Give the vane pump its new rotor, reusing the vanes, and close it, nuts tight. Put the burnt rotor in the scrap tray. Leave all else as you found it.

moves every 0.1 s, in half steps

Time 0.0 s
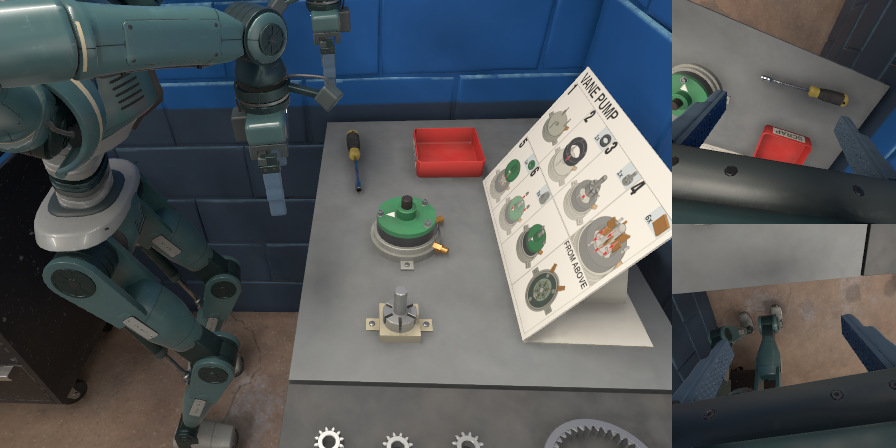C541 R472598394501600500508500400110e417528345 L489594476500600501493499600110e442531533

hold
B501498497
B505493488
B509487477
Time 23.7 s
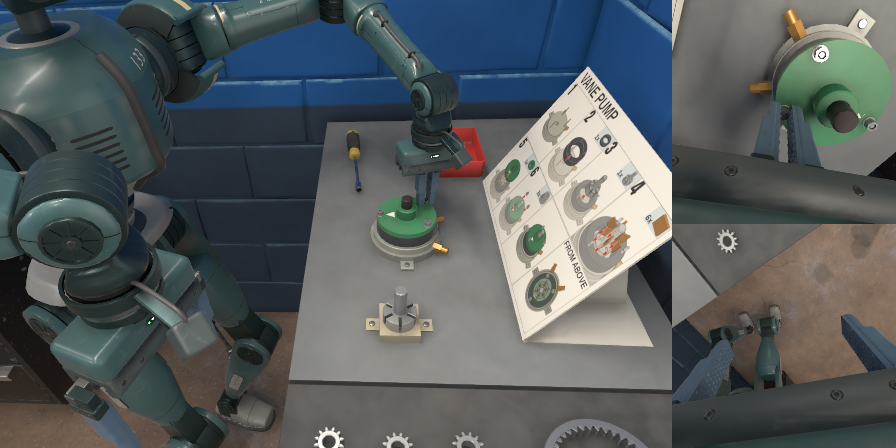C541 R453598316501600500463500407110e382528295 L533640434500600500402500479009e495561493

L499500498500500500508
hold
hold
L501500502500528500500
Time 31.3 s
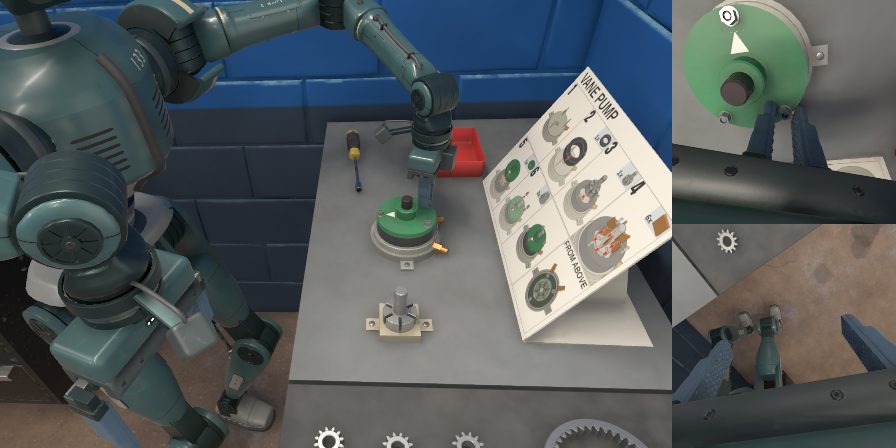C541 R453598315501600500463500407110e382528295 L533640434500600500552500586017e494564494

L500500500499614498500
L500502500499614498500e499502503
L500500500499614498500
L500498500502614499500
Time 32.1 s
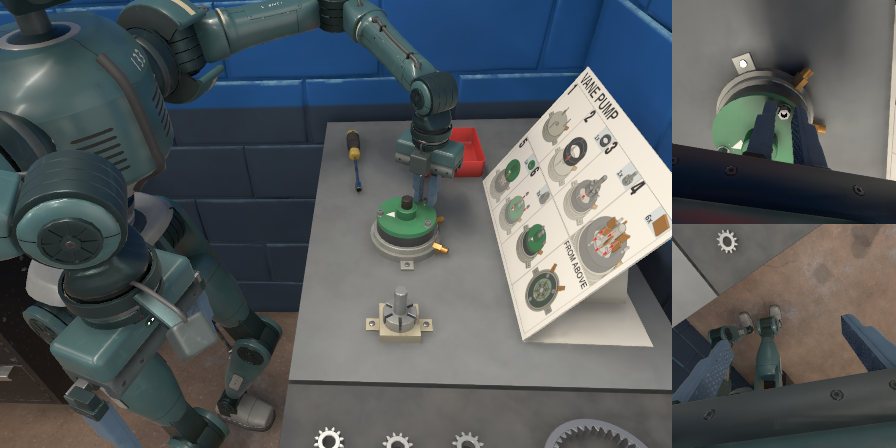C541 R453598315501600500463500407110e382528295 L533640434500600500575500434017e494566495

L500500500500614500500
L500498500499614498500
L500500500499614498500e500498500
L500500500499606498483
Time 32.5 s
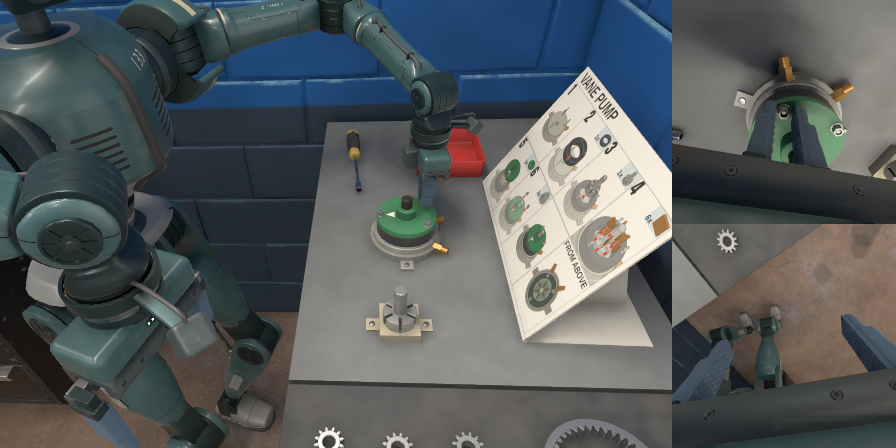C541 R453598316501600500463500407110e382528295 L533640434500600500498500400017e494566495

L500500500499566498500
L500502500500524500500
hold
L500500500500492500500
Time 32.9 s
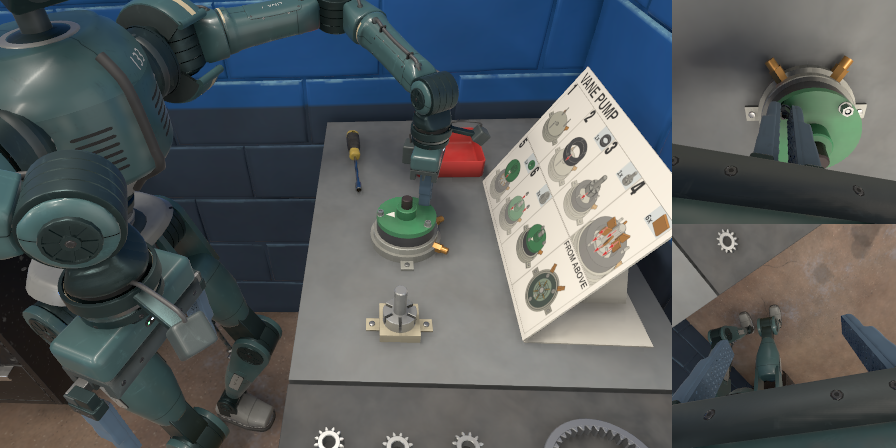C541 R453598316501600500463500407110e382528295 L533640434500600500468500405009e494567495

L500500500500452500500
L500500500500412500500
L500500500501396502500e499492498
L500500500501392502500
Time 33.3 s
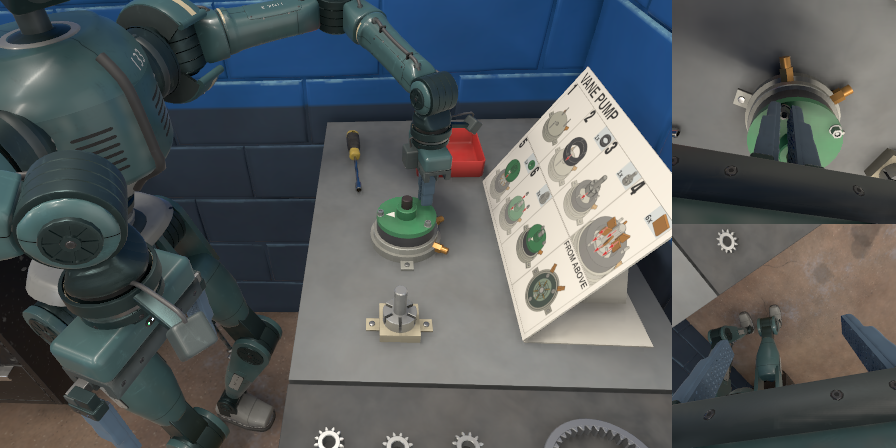C541 R453598316501600500463500407110e382528295 L533640434500600500523500403009e494566495

L500500500501392502500
L500500500500392500500
L500500500500392500500e501494497
L500500500499392503500
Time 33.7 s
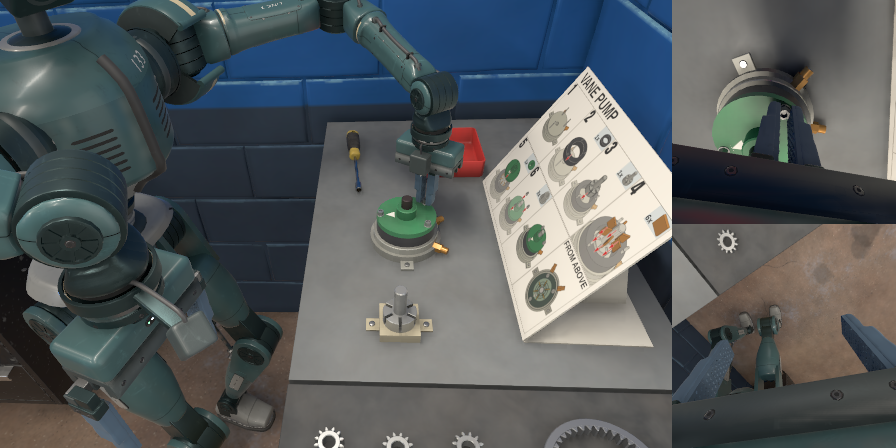C541 R453598315501600500463500407110e382528295 L533640434500600500587500451009e494566495

L500500500499392503500
L500500500501390502500e499492498
L500500500501392502500
L500500500500392500500
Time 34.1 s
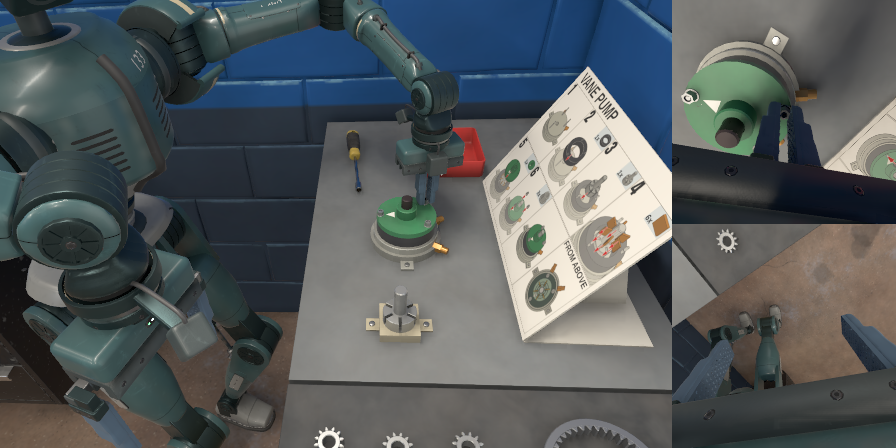C541 R453598315501600500463500407110e382528295 L533640434500600500595500531009e494565494

L500500500500392500500
L500500500501392502500e501496497
L500500500501392502500
L499498498498392501500e499488498
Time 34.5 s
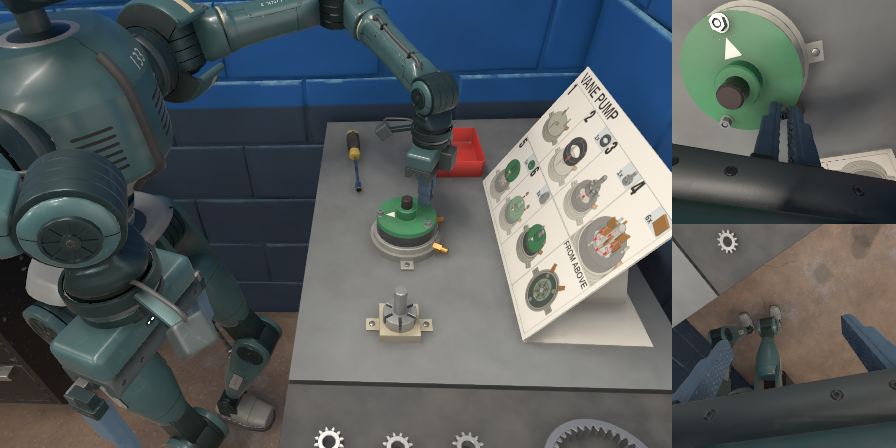C541 R453598315501600499463500407110e382527295 L533640434500600500542500591009e494564494

L499498498498392501500
L499498498501392502500
L499498498501392502500
L499496498498390501500e500494500
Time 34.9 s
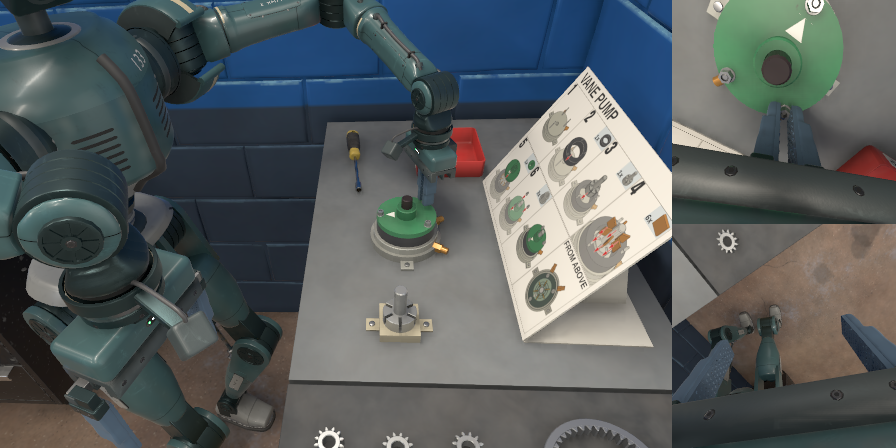C541 R453598316501600500463500407110e382528295 L533640434500600501461499592009e495563494

L499496498498392501500
L499494498498392501500e499488498
L499492498500392500500
L499492498500400500500
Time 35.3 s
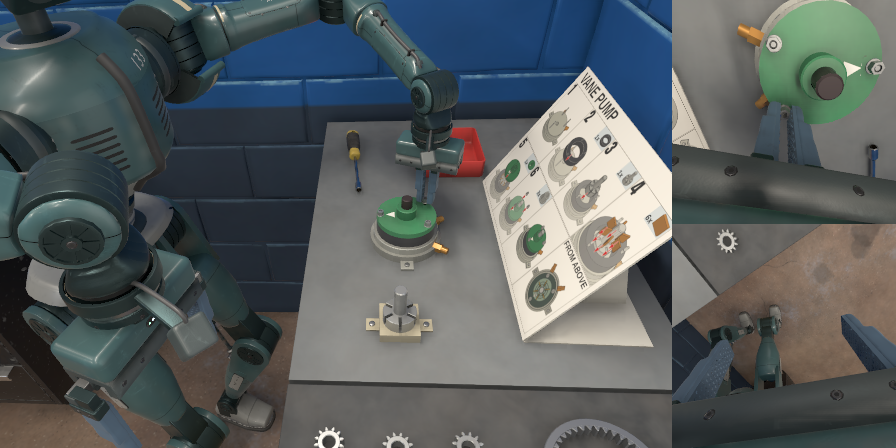C541 R453598316501600500463500407110e382528295 L533639434500600500406500534009e494561494

L500498500500438500500
L501500502500478500500
hold
hold
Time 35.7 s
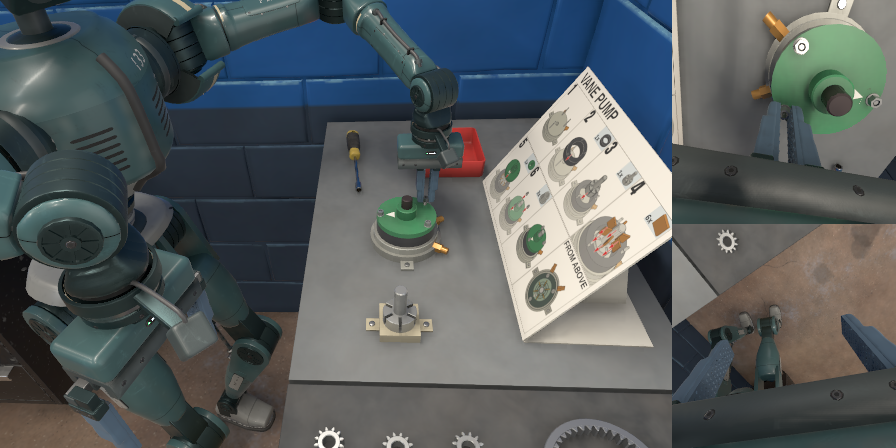C541 R453598315501600500463500407110e382528295 L533639433501600500400501506009e494561494

L500490500
L498476501500502500500
L494456502500514500500
L486444503500530500500e491476512
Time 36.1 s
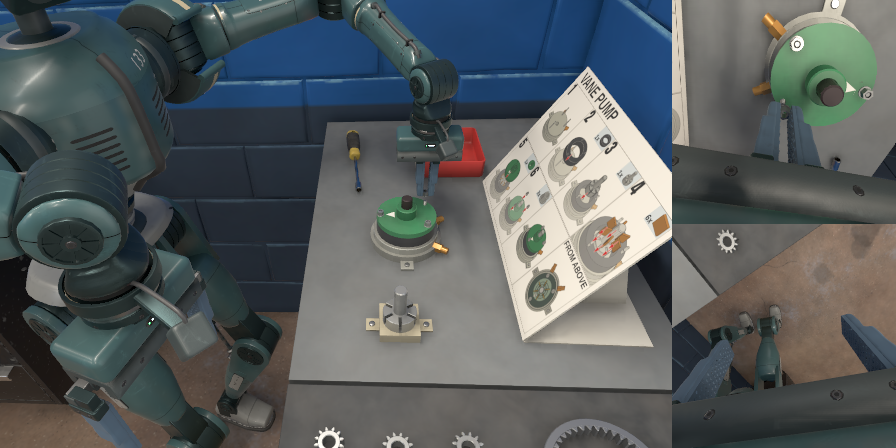C541 R453598315501600500463500407110e382528295 L532633434501600500401501511009e493559495

L475456503500552500500e490478514
L465480504500572500500e490490519
L457496505500592500500e489500523
L451500505502606499500e489504523
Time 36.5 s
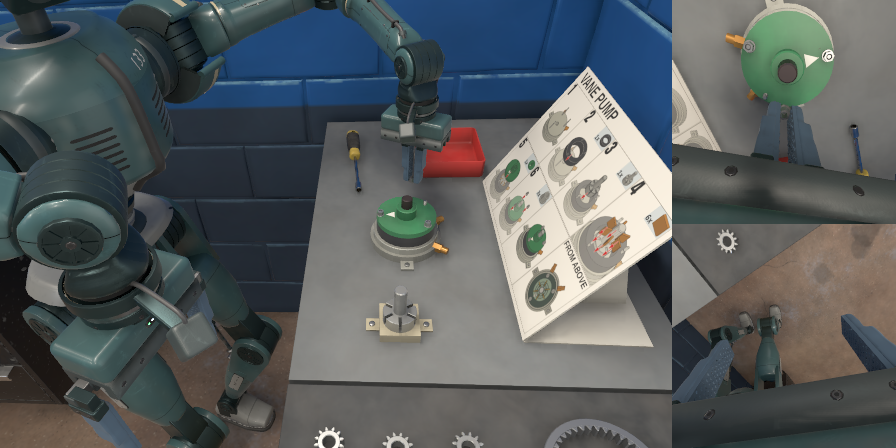C541 R453598315501600500463500407110e382528295 L525627434500600499420501560009e491556499

L447500507502610499500e489506523
L447500507500612500500e489502521
L449500506500612500500
L449502506502612499500
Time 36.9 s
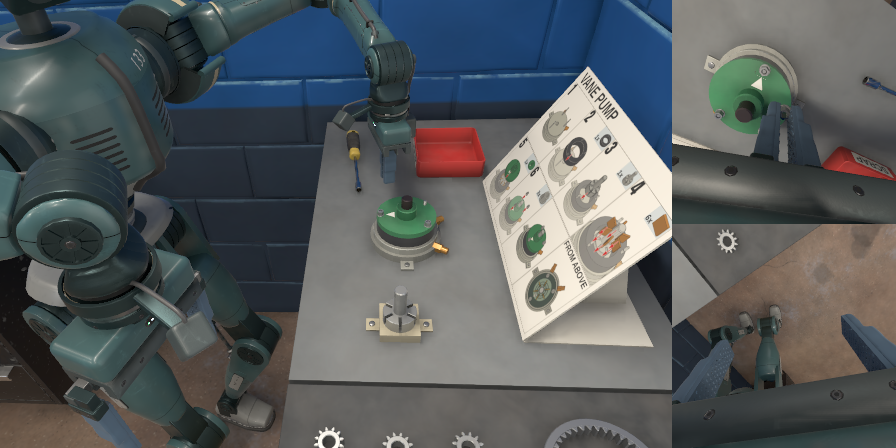C541 R453598315501600500463500407110e382528295 L514627436501600499492501600009e488557505

L447514507502612499500
L449532506500612500500e494512513
L448556504501610502500e499518509
L451576505500606500500e504528499
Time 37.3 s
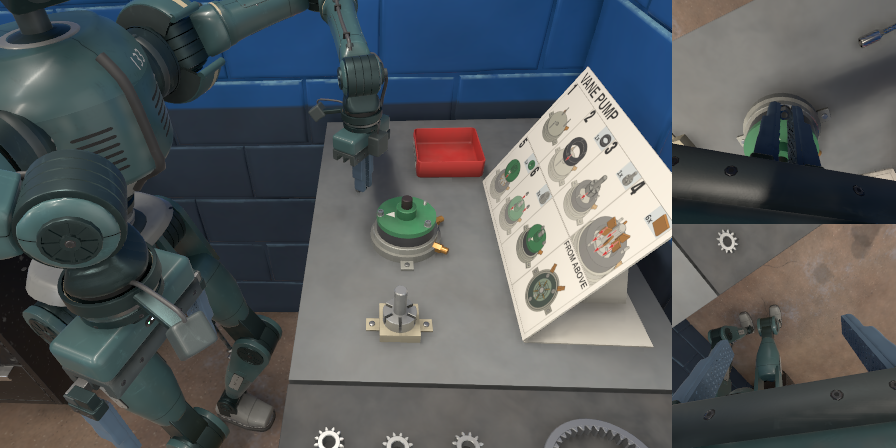C541 R453598316501600500463500407110e382528295 L502634437500600500570500571009e487560508

L459586504500592500500e507534495
L467584504500572500500e509534490
L477574502500548500500e510524488
L487556500500526500500
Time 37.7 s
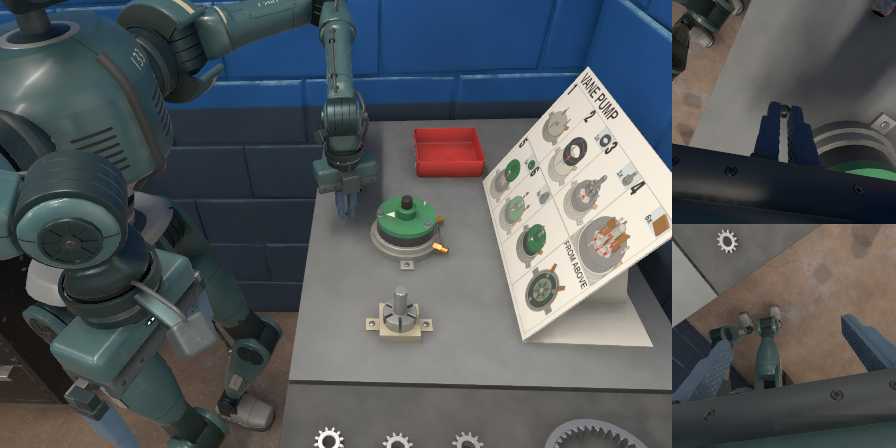C541 R453598316501600500463500407110e382527295 L494652437500600500597500523009e489567506

L496534499500510500500
L500516500
L500506500
hold
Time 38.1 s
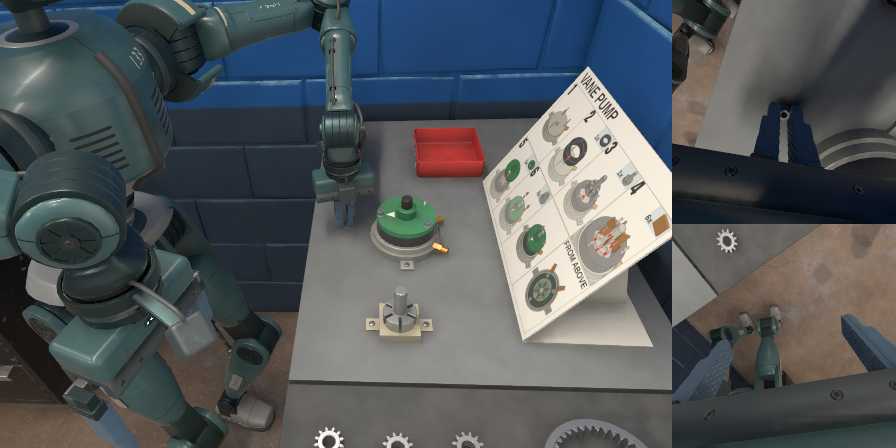C541 R453598316501600500463500407110e382527295 L494656437500600500598500518009e490569504

hold
L500502500
L500500500500500500511
L500498500
hold
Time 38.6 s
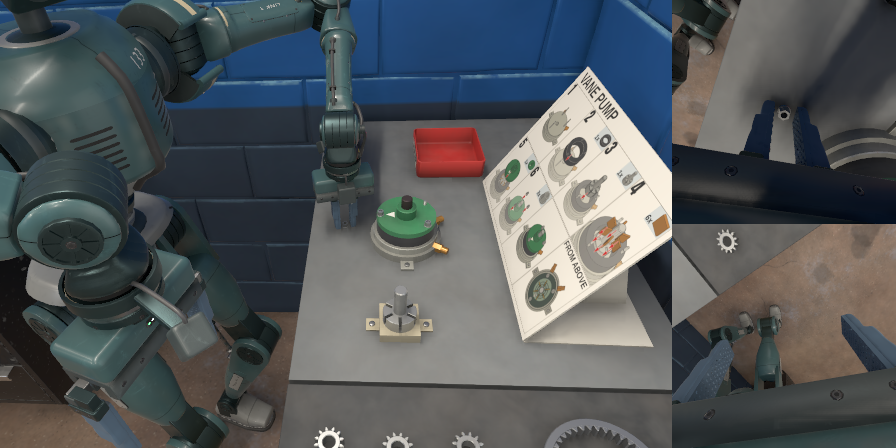C541 R453598315501600500463500407110e382527295 L494656437500600500598500518020e490569505

hold
L502496499
L504478499500508500500
L508456497500520500500
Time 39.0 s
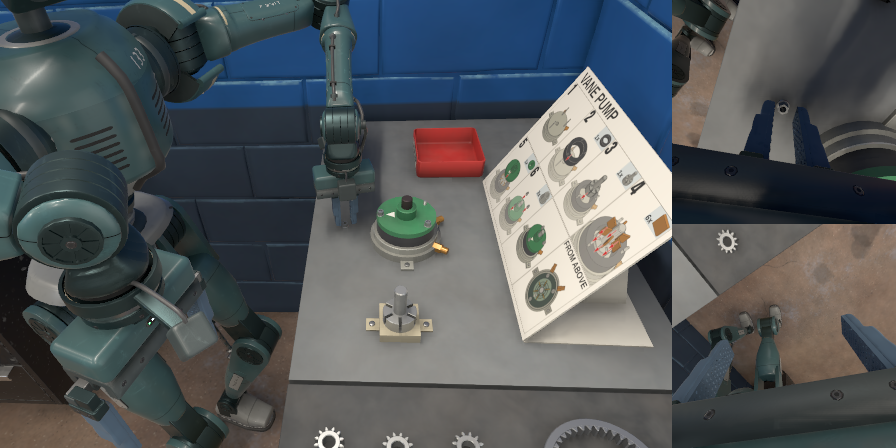C541 R453598315501600500463500407110e382527295 L494653437500600500599500513020e490568505

L512432493500540500500
L519418489500560500500
L526434484500584500500
L534460481500602500500e506478483
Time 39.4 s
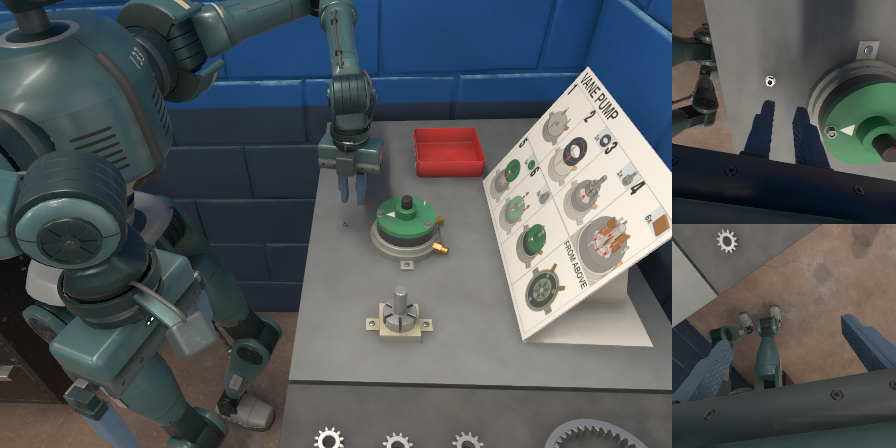C541 R453598316501600500463500407110e382527295 L499638434500600500592500461020e489562506

L535482479500608500500e511484477
L537494478499610498500e513494472
L535500479499610498500e513500476
L533500479499604498500e511502479
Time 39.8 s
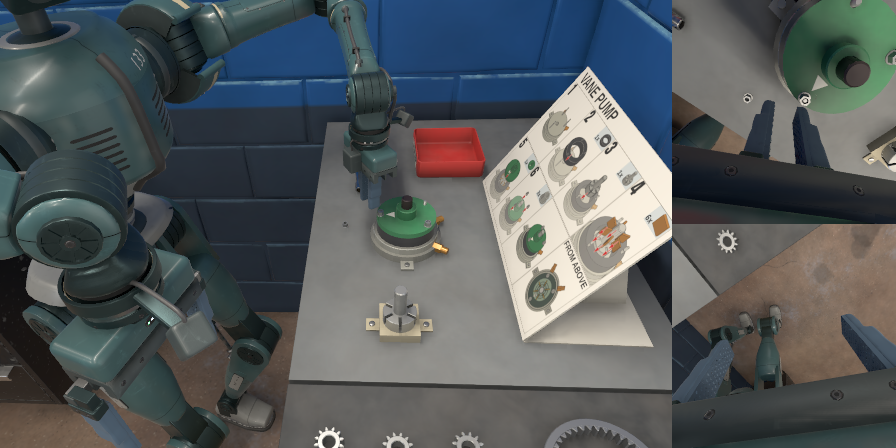C541 R453598315501600500463500407110e382528295 L507637430500600500534500406020e491560500

L526500484499584498500e510502479
L519500489500562500500
L511500494500538500500
L506500498499518498500
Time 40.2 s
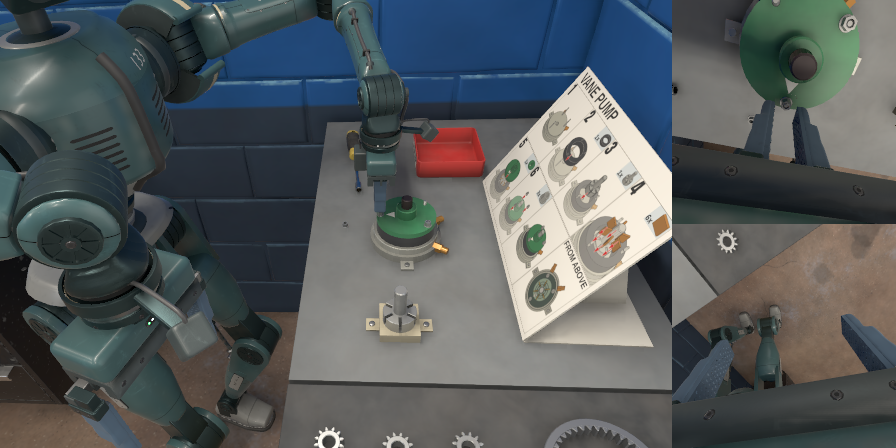C541 R453598315501600500463500407110e382528295 L511637428500600500494500400020e493560497

hold
hold
L501506497
L501512497
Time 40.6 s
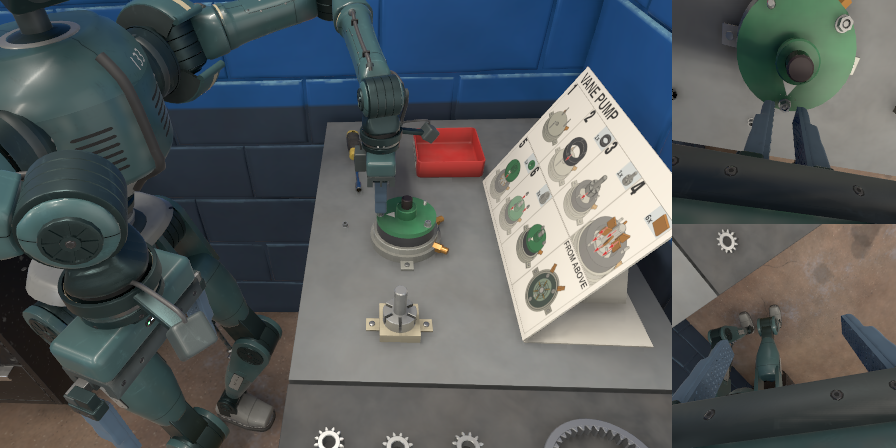C541 R453598316501600500463500407110e382528295 L511637427500600500493500400020e493561497

L501514497
L502512499
L502514499
L502514499
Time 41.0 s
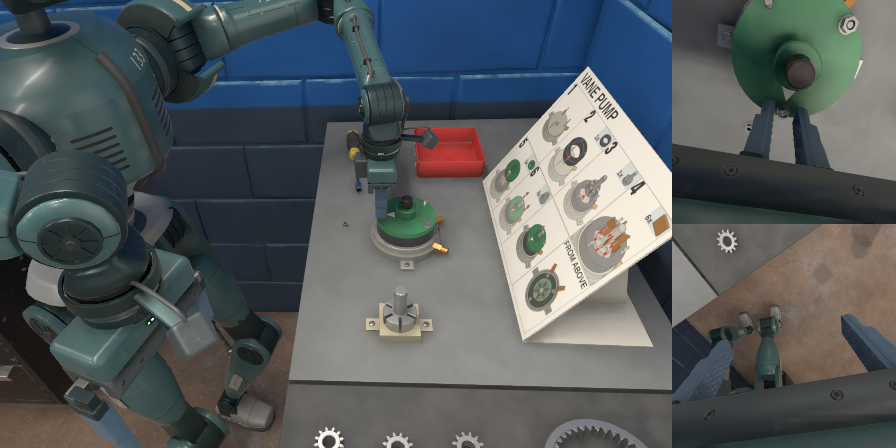C541 R453598315501600500463500407110e382528295 L511641427500600500493500400020e493562496

hold
L500502500
L500500500500500500480
hold
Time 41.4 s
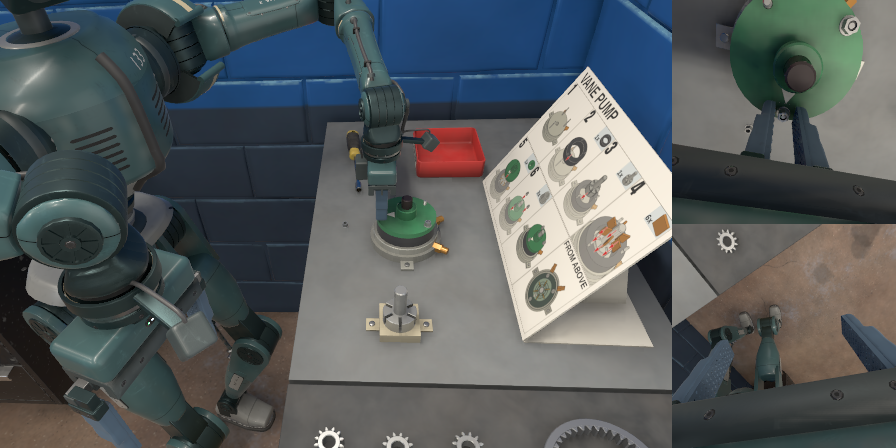C541 R453598315501600500463500407110e382528295 L512641427500600500493500400014e494563496

hold
hold
hold
hold
L500500500500454500500
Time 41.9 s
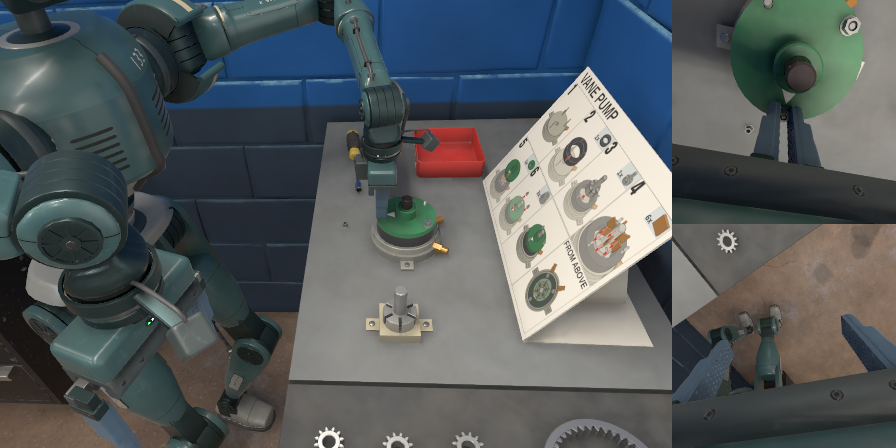C541 R453598316501600500463500407110e382528295 L512641427500600500497500400009e494563496

L500500500501406502500e500496500
L499500498501390502500
L499500498500388500500
L499500498498388501500e499494498
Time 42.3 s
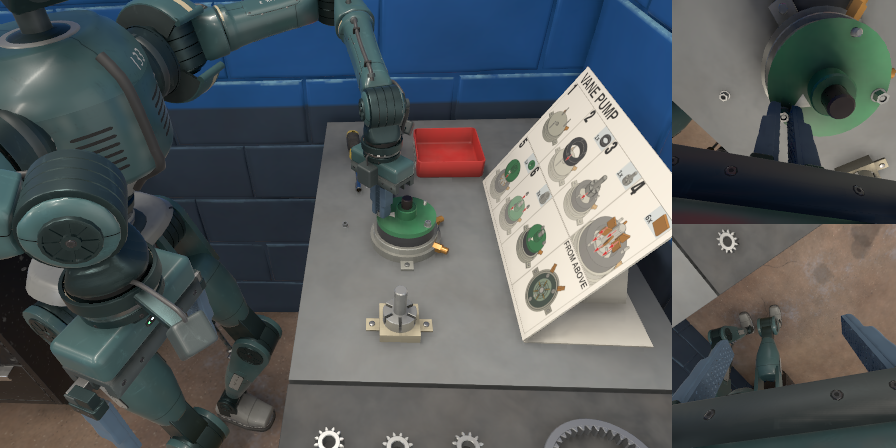C541 R453598316501600499463500407110e382527295 L511641427500600501572500431009e494563496

L501500497498390501500
L501500496500390500500
L501500496500388500500
L502500495498388501500e500496500
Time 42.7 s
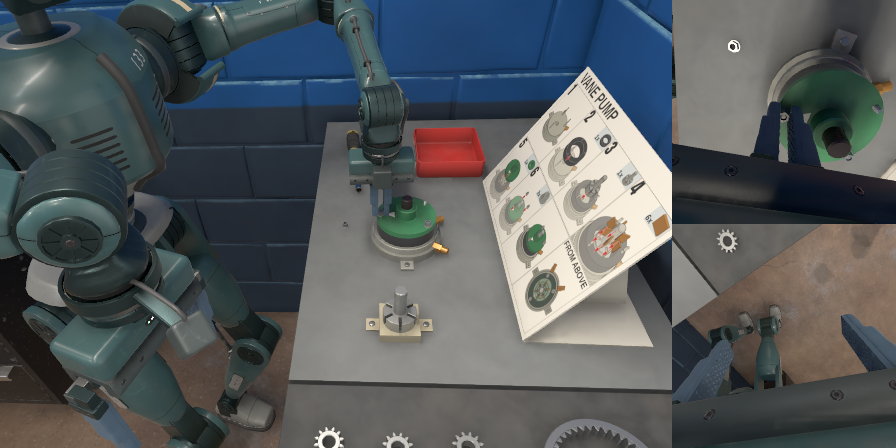C541 R453598316501600499463500407110e382528295 L511641428500600501600500509009e494562496

L502500495498388501500
L503500497498388501500
L505500496498388501500e501496496
L505500496499388498500
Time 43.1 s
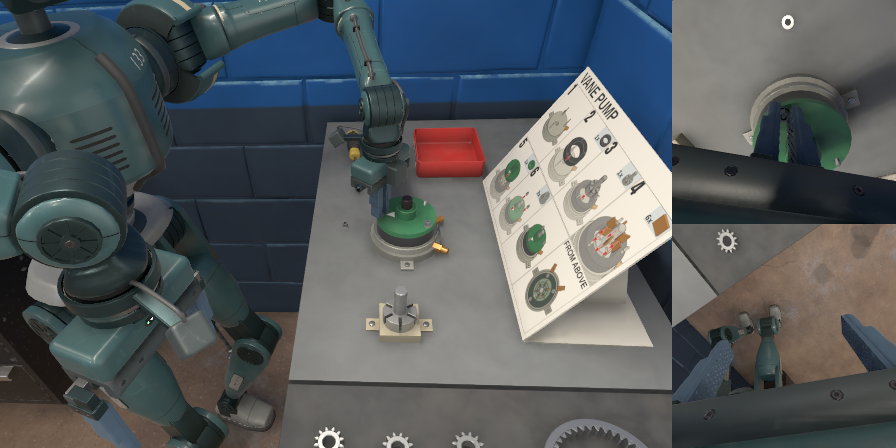C541 R453598316501600499463500407110e382528295 L511641427499600500559500581009e494561495

L505500496499388498500
L506500498500388500500e500498500
L506500498500390500500
L506500498499388498500e501494496
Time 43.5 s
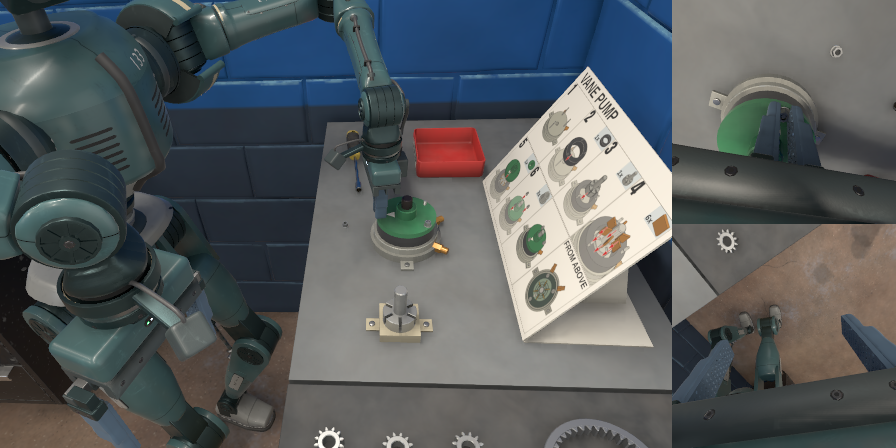C541 R453598315501600500463500407110e382528295 L511641427499600500478499598009e494561495

L506500500499388498500
L506500500499390498500
L506500500500388500500e499496503
L504500501500386500500
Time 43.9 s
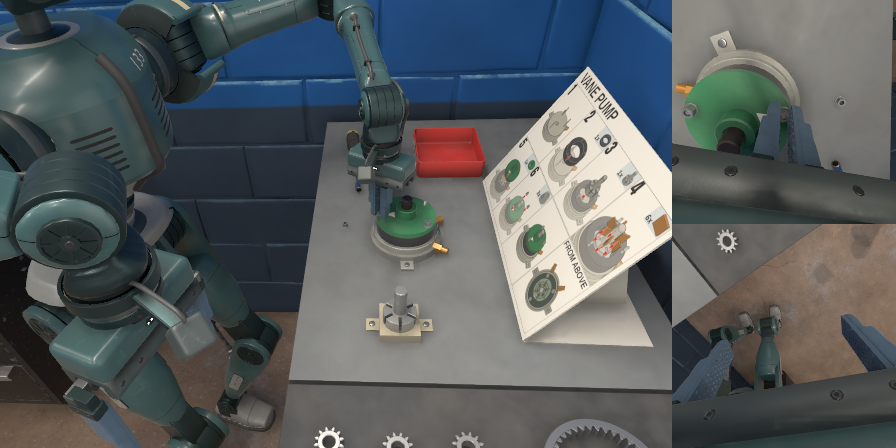C541 R453598315501600500463500407110e382528295 L511641427499600500412499548009e494560495

L504500501502396499500
L505500502502436499500
L503500503499478498500
L503500501499496498500
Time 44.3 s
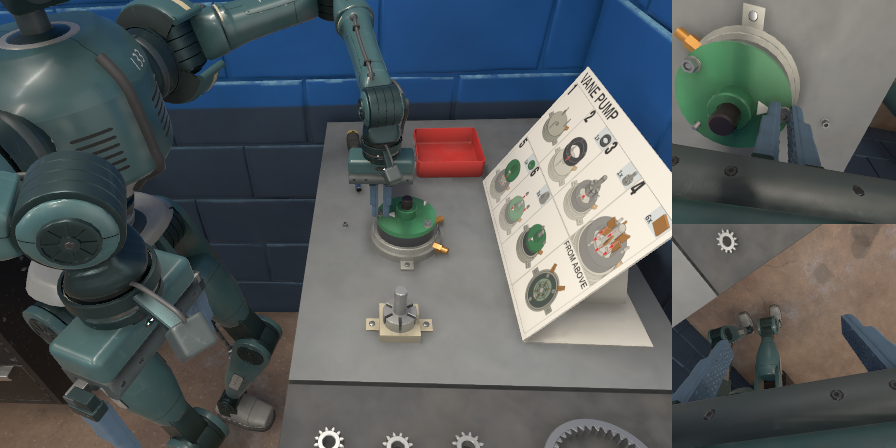C541 R453598315501600500463500407110e382528295 L511641427500600500400500510009e494560495

Le501492496
hold
hold
L503500503500502500510
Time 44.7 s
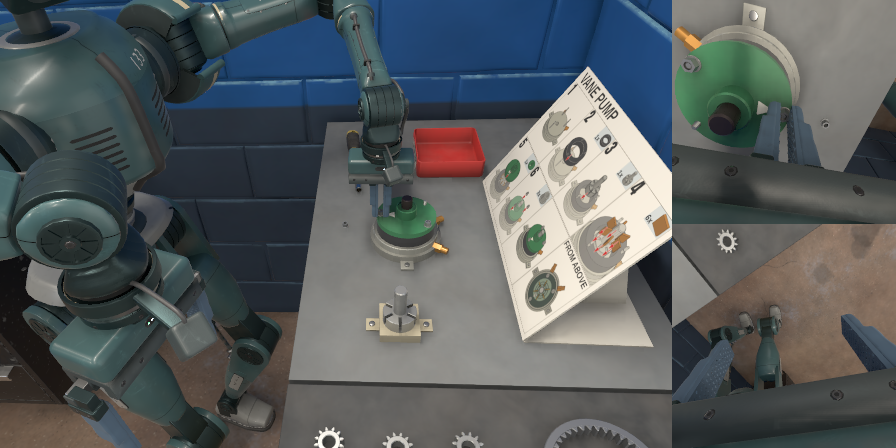C541 R453598315501600500463500407110e382528295 L511641427500600500400500510009e494559495

L503500503500500500508
hold
hold
L499500498502510499500
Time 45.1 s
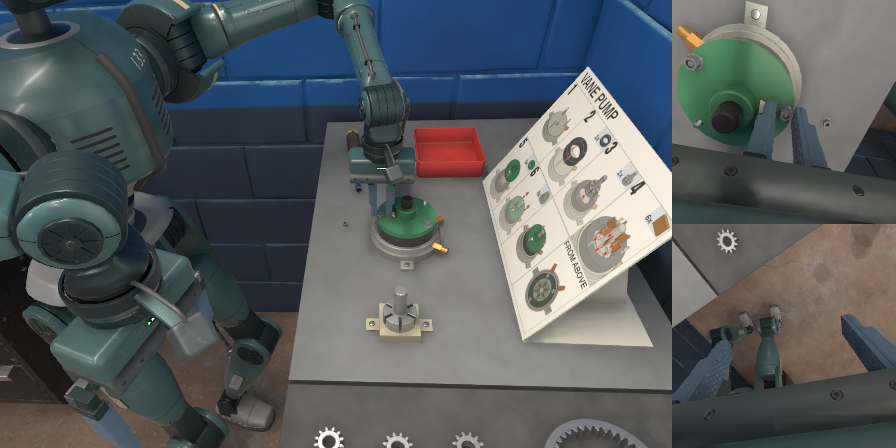C541 R453598315501600500463500407110e382528295 L511641427500600500401500510017e494559495

L499500498502550499500
L500500500500592500500
L501500502500610500500e500502500
L500500500499614498500
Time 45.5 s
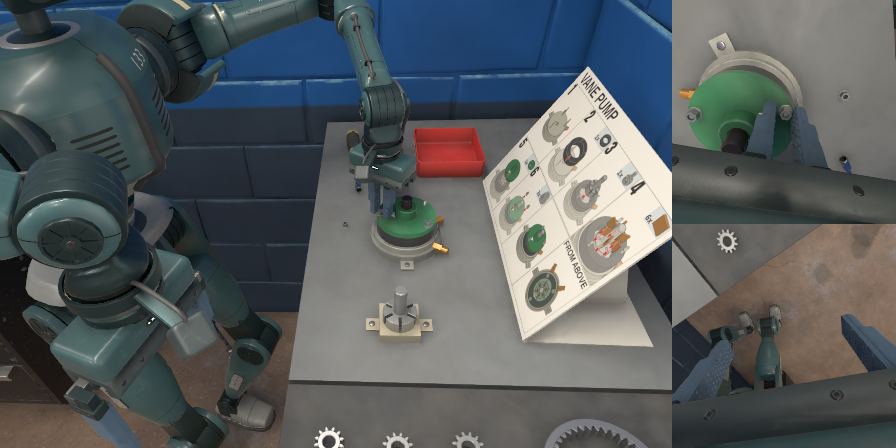C541 R453598316501600500463500407110e382528295 L512641427500600500430500571017e494560495

L499500498499614498500
L500500500500614500500e500502500
L501500502500614500500
L500500500500614500500e500500500
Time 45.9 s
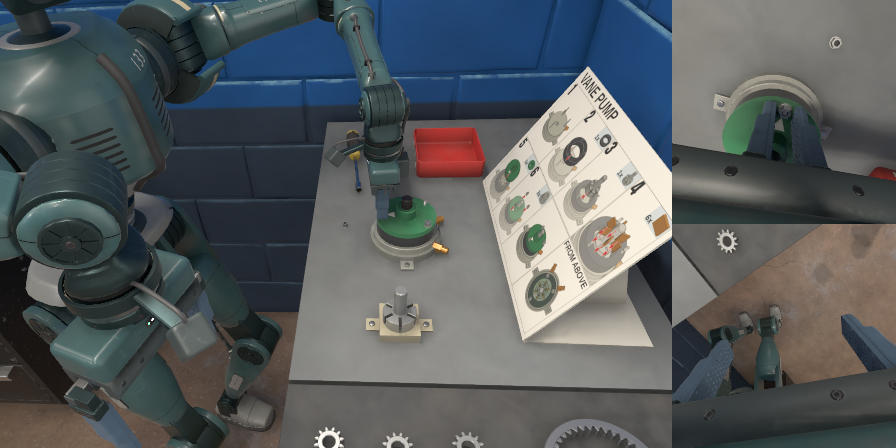C541 R453598315501600500463500407110e382528295 L512641427500600500509500600017e494561495

L498502501500614500500
L500500500499614498500
L500500500499614498500e500500500
L500500500501614497500
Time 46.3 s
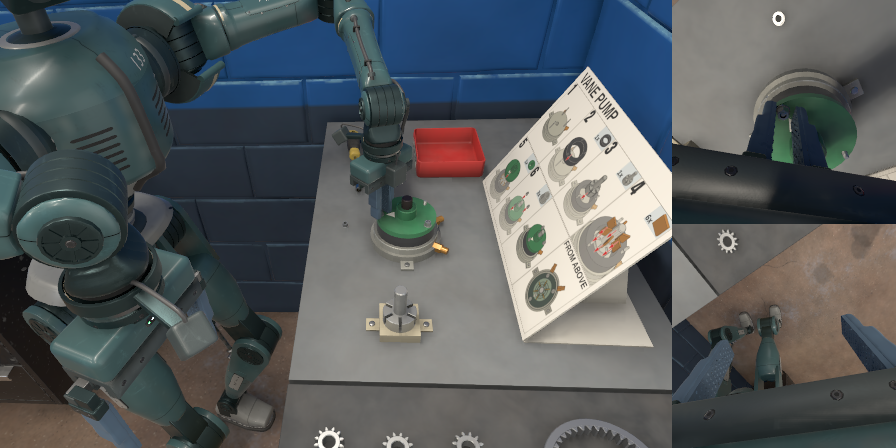C541 R453598316501600500463500407110e382528295 L511641427500600500582500557017e494561496

L500500500502614499500
L500500500500614500500e500500500
L502500499500614500500
L500500500499614498500
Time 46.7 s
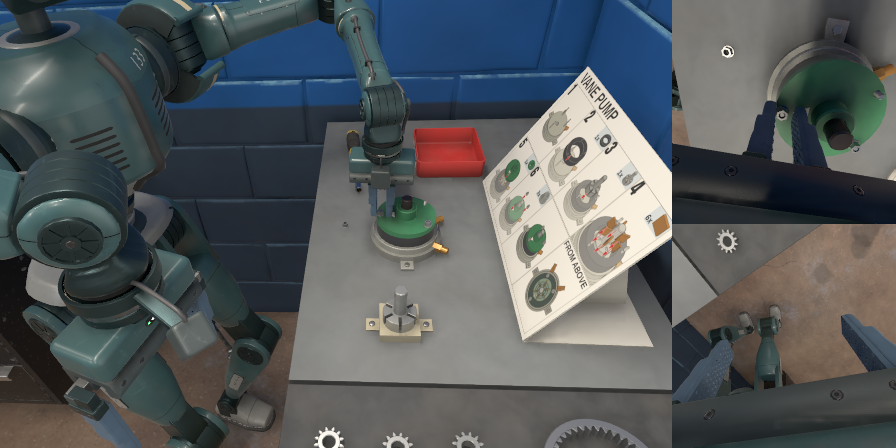C541 R453598316501600500463500407110e382527295 L512641427500600500596500474017e494562495

L500500500499614498500e499500503
L498500501500614500500
L500498500502614499500
L500500500499614498500e500500500
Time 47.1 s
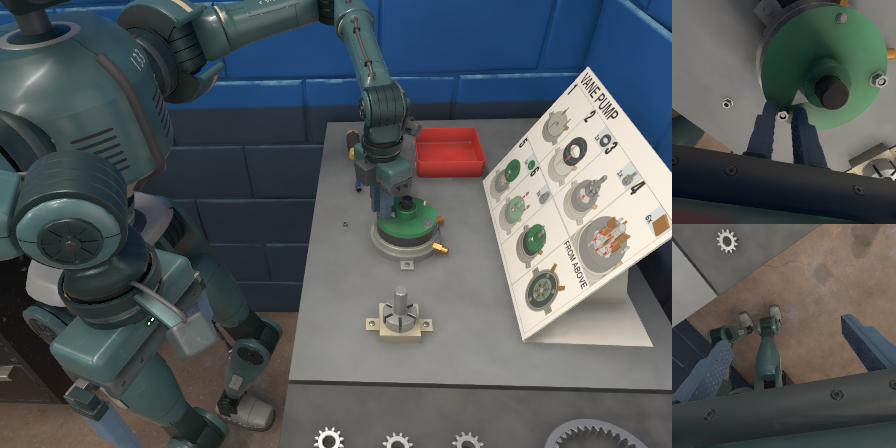C541 R453598315501600500463500407110e382528295 L511641427500600500542501409017e494562496

L500500500499614498500
L500500500499614498500
L500500500500614500500e500500500
L500500500500606500483
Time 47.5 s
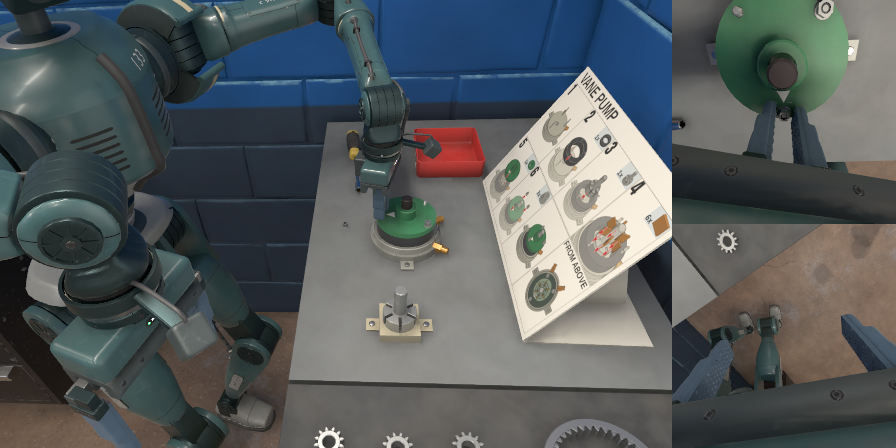C541 R453598316501600500463500407110e382528295 L511641427500600500458500409017e494563496

L502500499499566498500
L500500500500522500500
L500500500500504500500
L500500500500492500500
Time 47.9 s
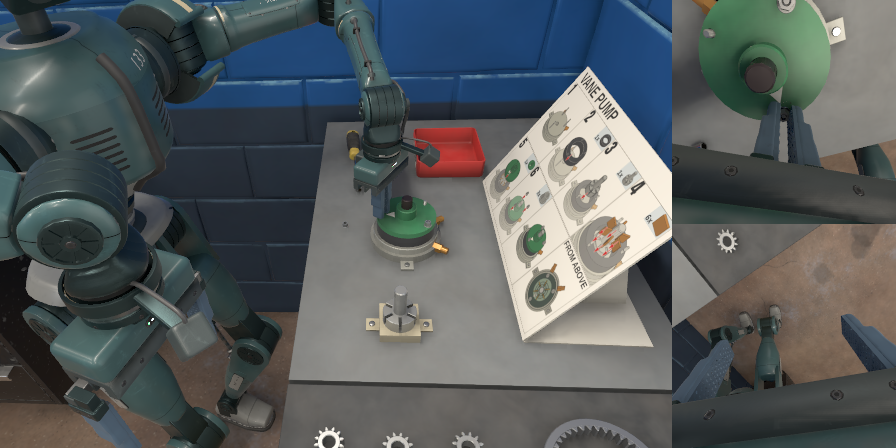C541 R453598315501600500463500407110e382528295 L511641427500600500442500419009e494563496

L500500500500450500500
L500500500500408500500e500496500
L500500500501390502500
L500500500501386502500e500496500
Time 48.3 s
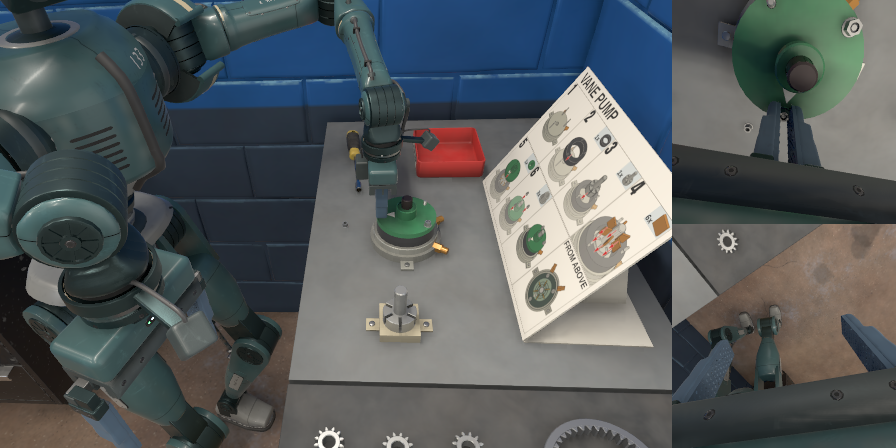C541 R453598316501600499463500407110e382527295 L511641427500600500506500400009e494563496

L500500500500386500500
L499500498500386500500e501494496
L499500498498386501500
L501500497498386501500
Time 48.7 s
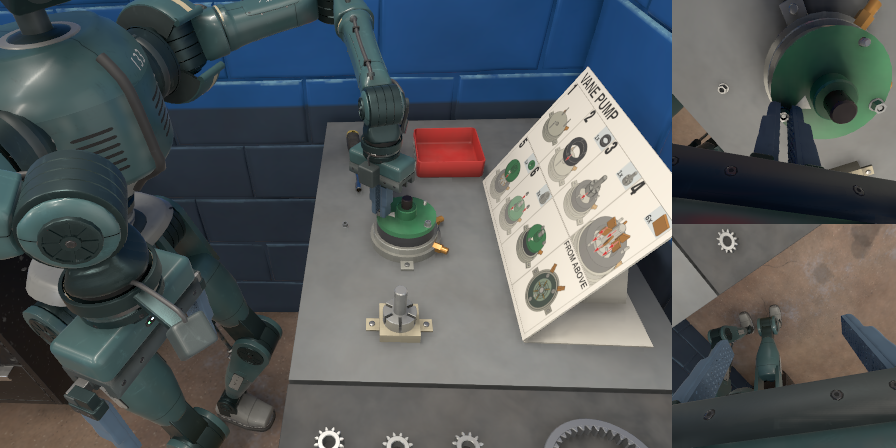C541 R453598316501600500463500407110e382528295 L511641427500600500580500440009e494562496

L501500497499386503500e500496500
L501500497499386503500
L503500497500386500500
L503500497500386500500e501494496
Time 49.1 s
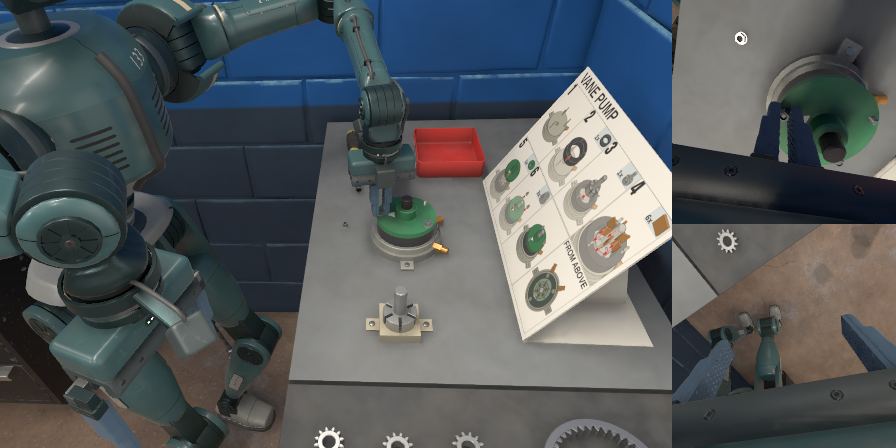C541 R453598316501600499463500407110e382527295 L511641427499600500597500523009e494562496

L503500497500386500500
L503500497500386500500
L505500496500386500500
L505500496499386498500e500496500
